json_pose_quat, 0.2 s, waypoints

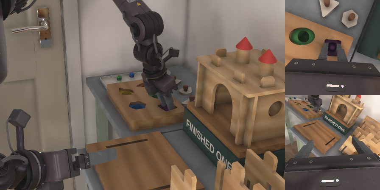R 391 -86 188, 44 85 -30, 85 -30 43, 110. L 460 443 47, 26 30 -92, 75 -66 0, 23. Base. Camera 631 -692 629, -20 88 -43, 97 22 1
{"right": {"position": [0.391, -0.086, 0.188], "rotation": [0.183, -0.574, -0.565, -0.564], "gripper": 0.110}, "left": {"position": [0.460, 0.443, 0.047], "rotation": [0.083, -0.892, -0.406, -0.182], "gripper": 0.023}, "base": [0.000, 0.000, 0.000]}

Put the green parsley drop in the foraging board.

{"right": {"position": [0.391, -0.087, 0.188]}, "left": {"position": [0.459, 0.445, 0.057]}}
